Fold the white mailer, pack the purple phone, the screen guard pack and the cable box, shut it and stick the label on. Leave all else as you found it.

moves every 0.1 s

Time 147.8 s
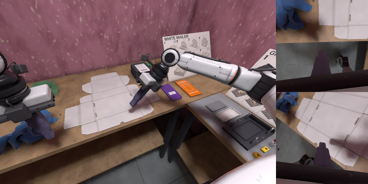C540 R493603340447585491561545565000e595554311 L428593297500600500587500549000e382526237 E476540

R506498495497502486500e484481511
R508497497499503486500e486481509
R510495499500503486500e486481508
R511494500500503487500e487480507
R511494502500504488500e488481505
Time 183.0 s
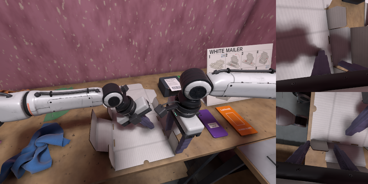C540 R535613302500600499479501598082e608541287 L517620322554583512581444517000e412553286 E494540

R497491512
R496488515502501501500
R496487518504501501500e496490502 L499512498
R495486522507500502500
R493487524509500502500
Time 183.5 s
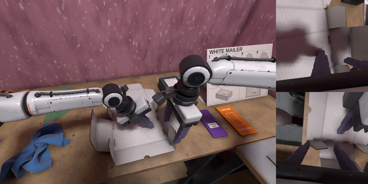C540 R533606308499600503480497598083e606537289 L517621323555583513581444517000e412553286 E494540

R493489527511500502500
R493492528512500503500
R494497529513500503500
R494501529513500503500
R494505526511500503500
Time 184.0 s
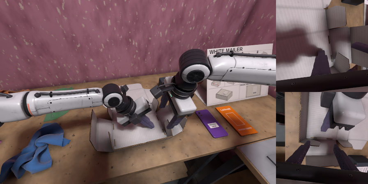C540 R529601321495597522480478595082e606536289 L517621323555583513581444516000e412553286 E494540

R496506522509500502500 L497509498497501503511
R498506514506500501500 L486496500495501506500
L473481503492502509520
L466469507491503509500
L465468507490503509509
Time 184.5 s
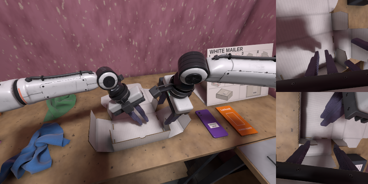C540 R528602327494595529481470594082e605537289 L506611324545589501588456520026e410547286 E494540

L460477510489503511500
Re502502499 L455485512489503512505e507483503
L453489512488503512500e509485503
L452490513488504512505e516488506
L453491515489504512500
